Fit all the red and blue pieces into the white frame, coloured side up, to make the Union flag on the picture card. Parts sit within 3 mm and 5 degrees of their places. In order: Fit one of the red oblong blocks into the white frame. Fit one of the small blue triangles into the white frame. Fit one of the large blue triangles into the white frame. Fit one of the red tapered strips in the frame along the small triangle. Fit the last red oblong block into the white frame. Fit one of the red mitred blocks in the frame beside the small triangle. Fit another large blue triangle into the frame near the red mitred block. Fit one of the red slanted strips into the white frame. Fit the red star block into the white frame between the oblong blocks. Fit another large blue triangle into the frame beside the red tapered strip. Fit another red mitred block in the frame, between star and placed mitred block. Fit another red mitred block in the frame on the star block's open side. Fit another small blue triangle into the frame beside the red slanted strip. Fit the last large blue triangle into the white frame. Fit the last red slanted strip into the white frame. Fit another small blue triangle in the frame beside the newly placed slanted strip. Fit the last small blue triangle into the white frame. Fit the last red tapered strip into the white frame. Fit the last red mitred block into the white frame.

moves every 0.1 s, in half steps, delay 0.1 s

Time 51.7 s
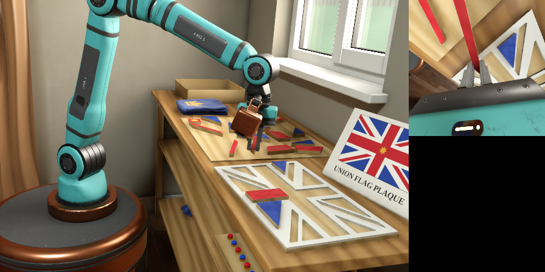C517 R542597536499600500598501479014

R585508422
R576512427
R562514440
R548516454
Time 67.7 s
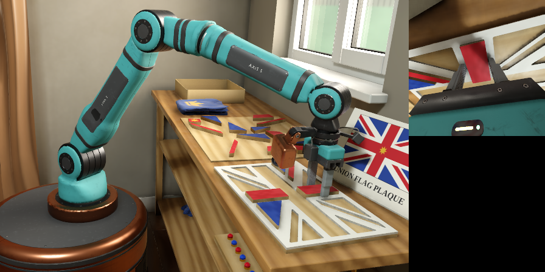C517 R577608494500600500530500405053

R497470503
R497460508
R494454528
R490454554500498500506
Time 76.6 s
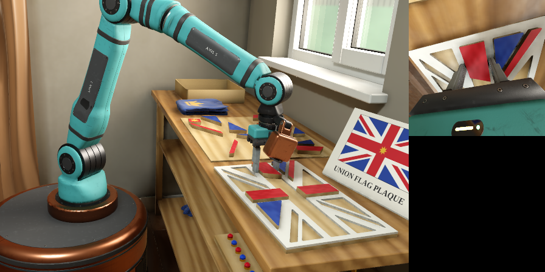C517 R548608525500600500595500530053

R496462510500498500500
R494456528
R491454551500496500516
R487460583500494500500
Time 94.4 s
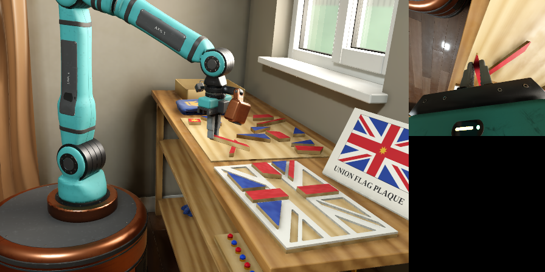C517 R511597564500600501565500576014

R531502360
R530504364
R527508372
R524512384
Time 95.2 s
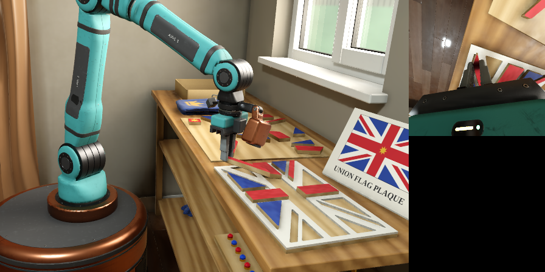C517 R520601523499600500565500576014

R501512487
R500508494
R497504499
hold
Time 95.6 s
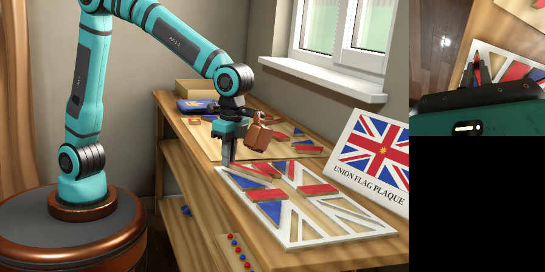C517 R521603520500600500564500577014

hold
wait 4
R498502501500504500500
R496506502500506500500
R497512503
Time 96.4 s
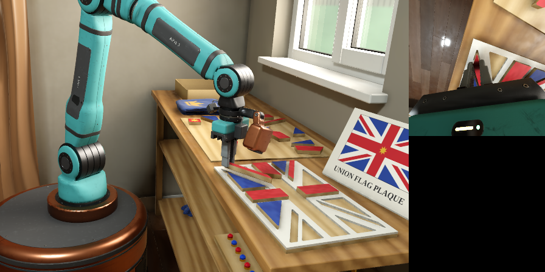C517 R521604520500600500565500576014

R496516502
R498516501
R498514501
R498512501
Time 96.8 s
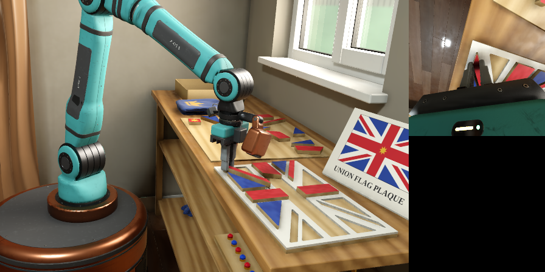C517 R521606521500600500566500575014

R498508501500500500510
R498506501500500500507
hold
hold
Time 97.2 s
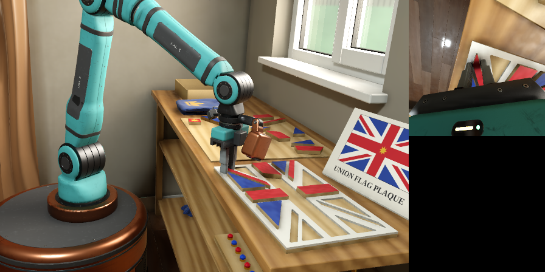C517 R521608521500600500566500575021

hold
R497496499
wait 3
R498492501
R498484501
R497472503
R496462510500498500500
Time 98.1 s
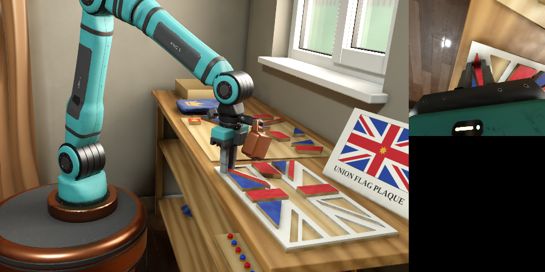C517 R521608521500600500566500575021

R493454529500492500500
R487454553500486500538
R479460586499480498500
R473468613500476500500
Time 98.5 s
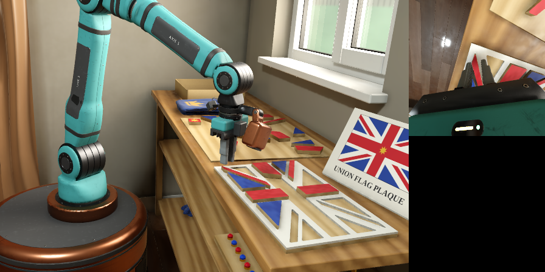C517 R520602523500600500564500577021

R471480633500476500500
R471488640500476500500
R470496642502474499500
R468498643502474499500
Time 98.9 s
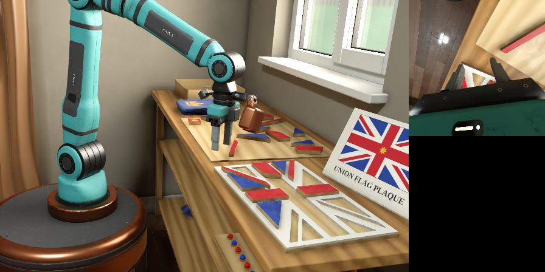C517 R516597544500600499553501585059

R466498644502474499500
R467498646502476499500
R469498645502476499500
R469498645502476499500
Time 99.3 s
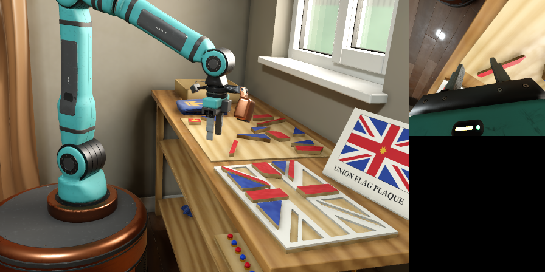C517 R511597568500600499539501592059

R468498643503474501500
R466498644503474501500
R467498646503474501500
R469498645502476499500
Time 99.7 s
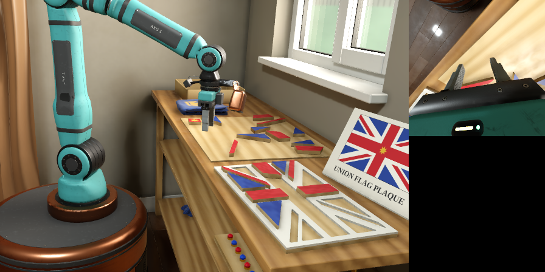C517 R507597589500600499528501596059

R469498645502476499500
R469498645502476499500
R468502643502474499500
R469504640502474499500
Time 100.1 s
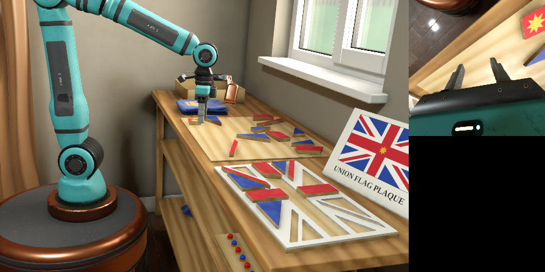C517 R502597615500600499512501599059

R472508631503474501500
R475512618503476501500
R480518597503478501500
R484520576502482499500
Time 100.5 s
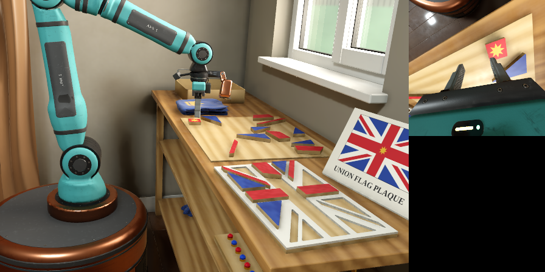C517 R498599637500600499497501600059

R488520550502486499500
R493518529
R495514515503496501500
R498510505
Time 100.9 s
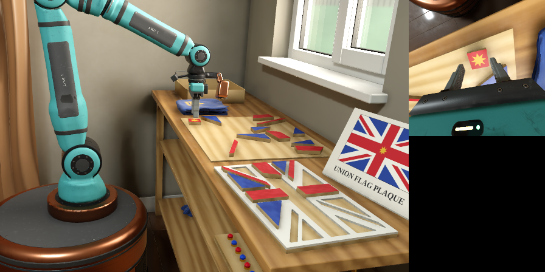C517 R496602647500600499488501599059

hold
hold
hold
hold
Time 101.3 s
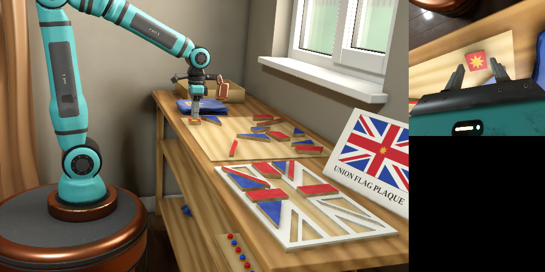C517 R496604648500600500487500599059

R498508501
R498516501
R498522501
R499520498
R499516498
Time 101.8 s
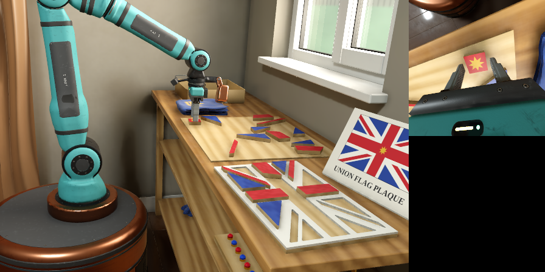C517 R496606648500600500487500599059

R497512499
R497508499
hold
hold
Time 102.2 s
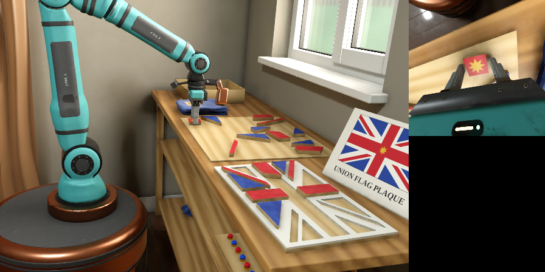C517 R496609648500600500487500599059

R500498500499500498460
R500498500500500500460
R498498501500500500460
R498498501500500500490
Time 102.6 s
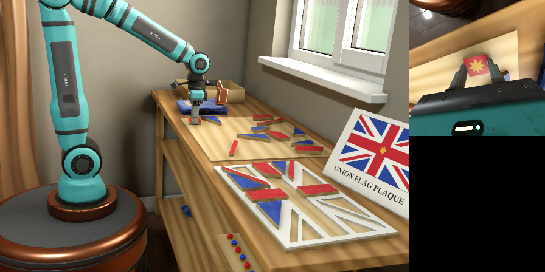C517 R496609648500600500487500599046

R497496499500500500490
R497496499500500500490
hold
hold
R500498500
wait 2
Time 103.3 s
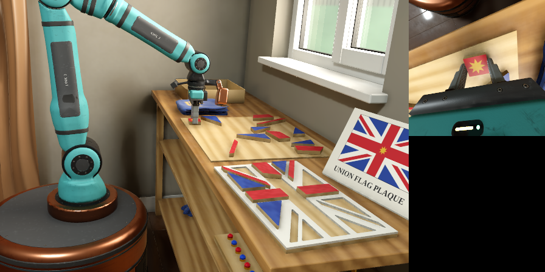C517 R495609648500600500487500599046

hold
R497492499
R497484499
R498470496
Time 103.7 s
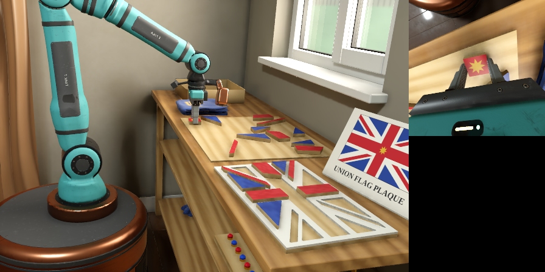C517 R496609648500600500487500599046

R502460490
R510454472500498500500
R519452451
R531458422500496500500
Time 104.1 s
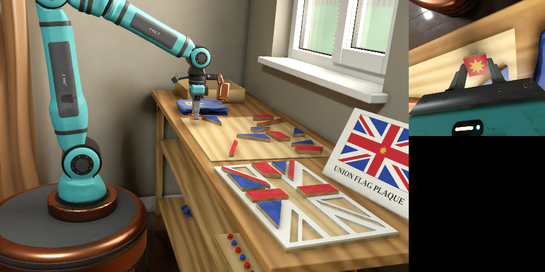C517 R497602646500600500487500599046

R542468396
R547482379499496498500
R551490371
R552496368497496499500
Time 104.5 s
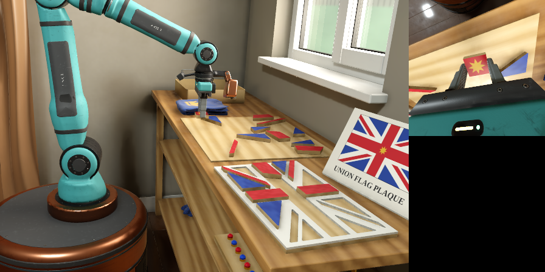C517 R502598632500600501486499599046

R553498368497496499500
R553498368
R552500368497496499500
R552498368497496499500
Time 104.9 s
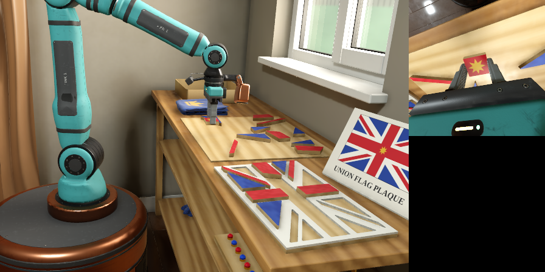C517 R511597611500600501483499599046

R552500368
R553498368498496501500
R552498368498496501500
R552498368
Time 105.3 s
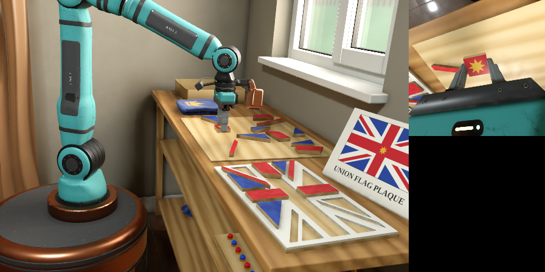C517 R521597586500600501481499598046

R552498370497496499500
R552498370497496499500
R554500369497496499500
R553498368497496499500
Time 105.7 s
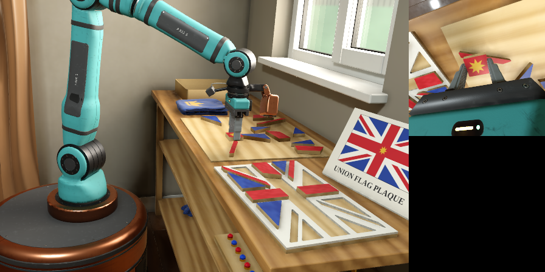C517 R528597567500600501479499598046

R553498368499496498500
R552498368
R552498370500496500500
R552498370498496501500
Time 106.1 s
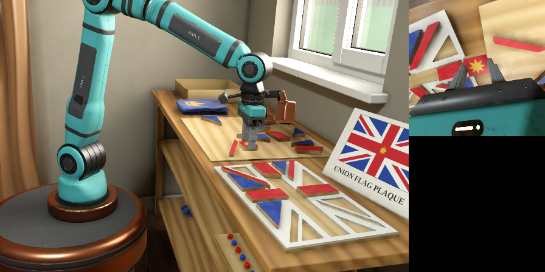C517 R538597543500600501477499597046

R552498370498496501500
R552498370497496499500
R551500371
R551500371497496499500
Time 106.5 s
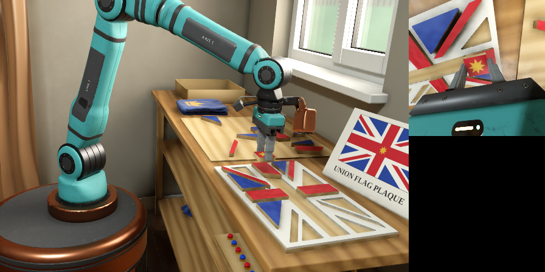C517 R547597521500600501475499597046

R549504374
R546508381500496500500
R541512394500496500500
R534514415
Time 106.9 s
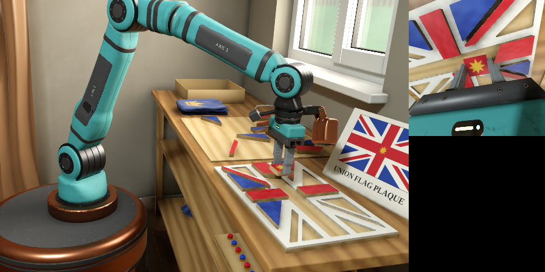C517 R555599501500600500473499596046

R525514435
R515514457
R508514473499498498500
R504510488
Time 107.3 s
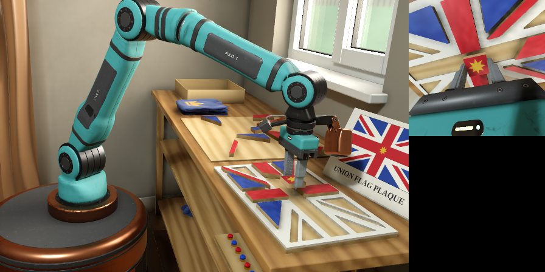C517 R559602490500600501472499596046

R500506496
hold
hold
hold
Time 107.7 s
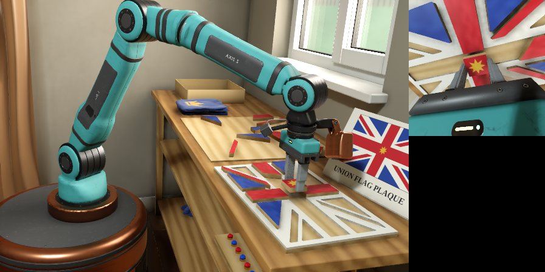C517 R560603489500600500471500596046

R498498501
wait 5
R496502500500498500500
R495508498500496500500
R495514498
R496516500
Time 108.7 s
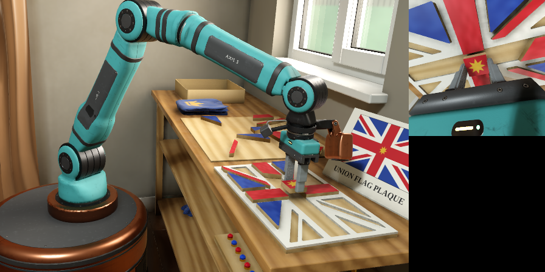C517 R560604489500600500470500596046

R498516501
R498514501
R498510501
R498508501500500500510
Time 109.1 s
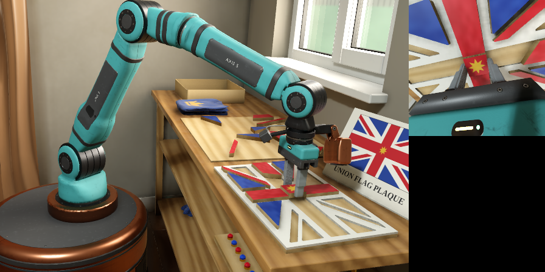C517 R560607489500600500470500595046

R498504501500500500507
hold
hold
hold
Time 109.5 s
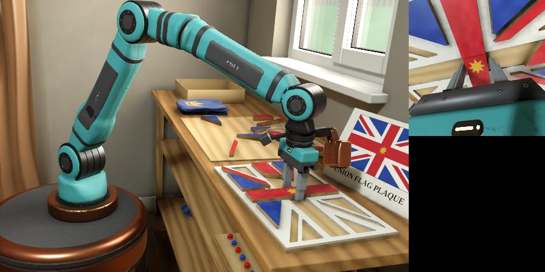C517 R560609489500600500470500595053

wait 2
R496490500
R496482502
R497470503
R498460510500502500500
R497454529500506500500
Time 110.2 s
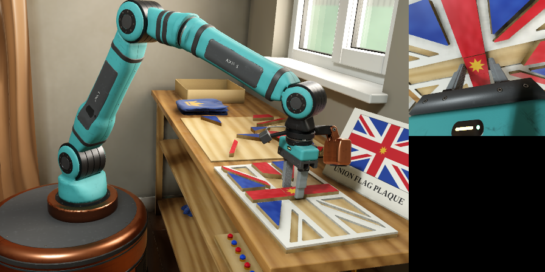C517 R560607489500600500470500595053

R497454555500512500516
R495460588500516500500
R494468615500520500500
R492480633500520500500
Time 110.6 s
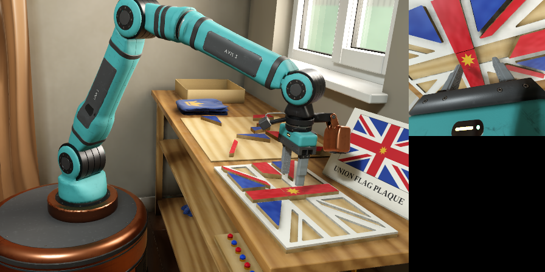C517 R560600496500600500475500597069

R492488644500520500500
R493494646500520500500
R494496648500522500500
R493496646502522499500
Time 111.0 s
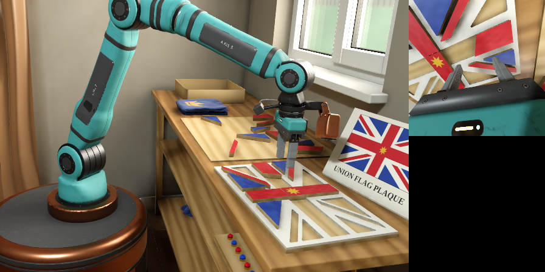C517 R559598516500600500485500599069

R493498646502522499500
R493498646502520499500
R494496648500520500500
R494496648500520500500
